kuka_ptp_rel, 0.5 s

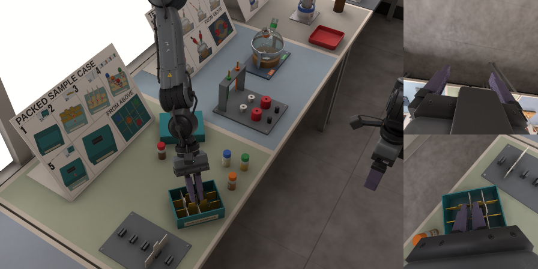R joints 0 66 -46 86 -9 -4 -119, 417 -454 64, 56 19 -80, 32 -95 0, 13. L joints 20 -8 -34 93 11 -114 84, 463 -9 261, 0 -1 -100, 86 -51 1, 94. Torso joints 613. Base. Camera 1167 -409 1112, -69 -3 -73, -4 100 0

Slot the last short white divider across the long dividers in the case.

R: PTP_REL {A1 -1.12, A2 4.25, A3 1.85, A4 5.90, A5 -0.41, A6 -3.70, A7 5.51}
R: GRIP(27.9)
